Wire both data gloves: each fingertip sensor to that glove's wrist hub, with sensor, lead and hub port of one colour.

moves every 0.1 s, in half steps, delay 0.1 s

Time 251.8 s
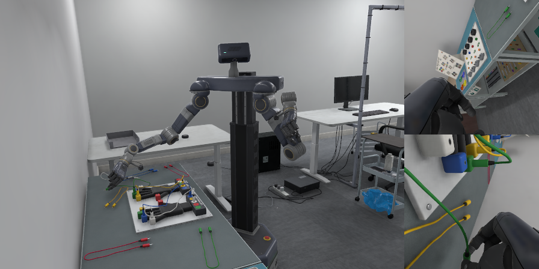C514 R371656610433569473536498407000t514536624i516558625m507544564r490541557l478541552e440615708 L600591572542577451576500566012t515472624i515434625m507456574r490460566l478461559e617621629

R572470508510518467500t502509498i501492498
R573470510509518468500t501510497i501490497r500501499
R575472508509518468500t502512496i502488496m500501499l500500499
R575476506508518466500t502513495i502486495
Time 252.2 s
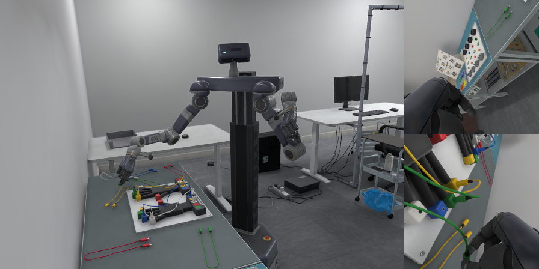C514 R385650611447583485525498403000t515536624i516558625m507544564r490542557l478541552e442616710 L600591571542577452576500565012t515472624i515434625m507456574r490460566l478461559e617621629

R575478506505516466500t502514495i503485494
R575478506505516466500t502515495i503484494
R576478507505516466500t502513496i502486495e503502495
R575480508503516465500i501487496e506504497
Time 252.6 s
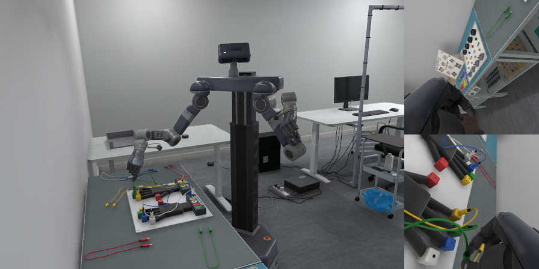C514 R402646613468595495512499401000t514537624i516558625m507545563r490543556l478541551e444618708 L600591571542577451576500565012t515472624i515434625m507456574r490460566l478461559e617621629

R575482508502516466500t502511496i501489496l500501500e511510498
R575482508500518467500t502510497i502490497e516512497
R576484510499518466500t501506498i501493498
R573484510499516466500m500499501l501500500
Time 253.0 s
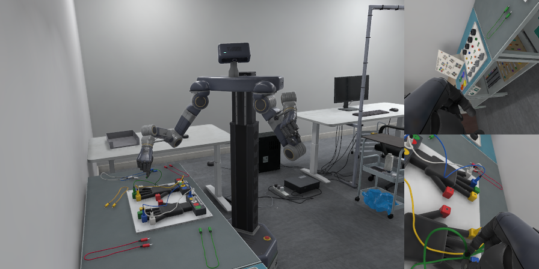C514 R422641615496600499497499400000t514536624i516558625m507545563r490543556l478542551e446620708 L600591571542577451576500565012t515472624i515434625m507456574r490460566l478461559e617621629

R572486511498516467500l501499501
R572488511496516466500r500500501
R570490512495516467500
R569492511493516468500
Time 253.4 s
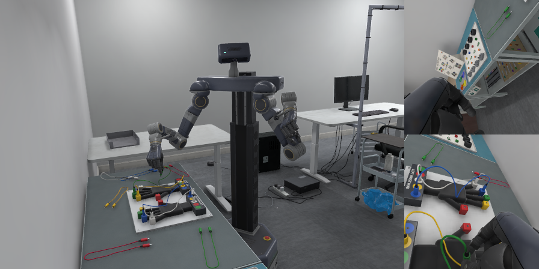C514 R440638616521598496484500401000t514536624i516558626m507544564r490543557l478541552e454625709 L600591571542577451576500565012t515472624i515434625m507456574r490460566l478461559e617621629

R569496511492516467500
R566502511492516467500
R556518512493514471500
R545534508493512477500
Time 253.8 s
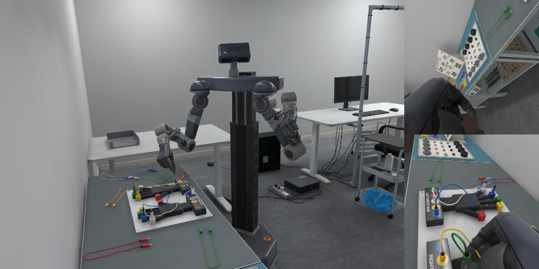C514 R456637618543589487471499404000t514536624i516558626m507544564r490543557l478541552e469631711 L600591571542577452576500565012t515472624i515434625m507456574r490460566l478461559e617621629

R527542506495508486500
R510544505
R501530501
hold
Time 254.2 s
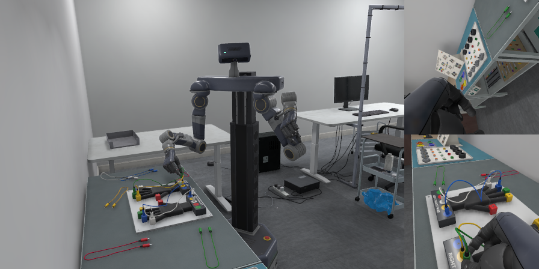C514 R462644619552583480465500406000t514536624i516558626m507544564r490543557l478541552e485634712 L601591571542577451576500565012t515472624i515434625m507456574r490460566l478461559e617621629

hold
hold
R500500503
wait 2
R498504504496500501500
